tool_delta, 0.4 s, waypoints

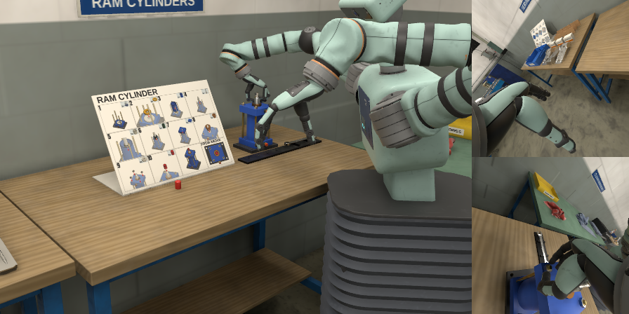R 84 420 1813, 0 100 0, 100 0 -9, 9, tips 14 24 90, 15 55 91, 6 36 62. L 93 267 854, 0 100 0, 96 0 26, 81, tips 13 10 103, 18 -89 104, 3 -90 105. Base. Camera 576, 0 33 94, 100 -1 0

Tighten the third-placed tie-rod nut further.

R501500501500500500493t500505500i500495500m500500500 L501500500500500501500 B500500500
